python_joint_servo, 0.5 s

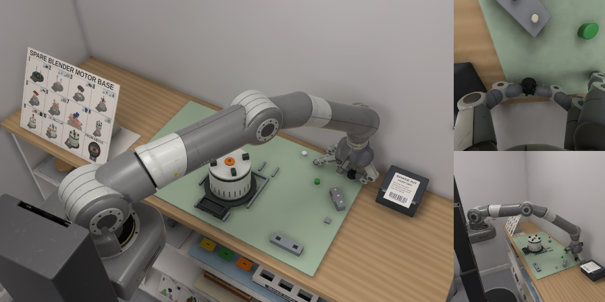R joints 33 79 -3 44 -7 56 -127, 722 -419 21, 17 -4 -99, 26 96 1, 22, tips 0 -25 157, 30 116 164, 0 20 159, -30 110 168. Torso joints 934. Base. Camera -338 -505 1197, 61 31 -73, 43 -90 -2
arm.servo_j([0.568, 1.382, -0.046, 0.762, -0.122, 0.978, -2.220])
arm.gripper.move(0.022)
arm.move_thumb(0.000, -0.025, 0.157)
arm.move_index(0.030, 0.116, 0.164)
arm.move_middle(0.000, 0.020, 0.159)
arm.move_ring(-0.030, 0.110, 0.168)
torso.move(0.934)
base.move(0.000, 0.000, 0.000)

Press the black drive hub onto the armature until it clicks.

arm.servo_j([0.568, 1.374, -0.047, 0.764, -0.125, 0.985, -2.225])
arm.gripper.move(0.007)
arm.move_thumb(0.000, -0.010, 0.150)
arm.move_index(0.030, 0.107, 0.170)
arm.move_middle(0.000, -0.003, 0.146)
arm.move_ring(-0.030, 0.098, 0.175)
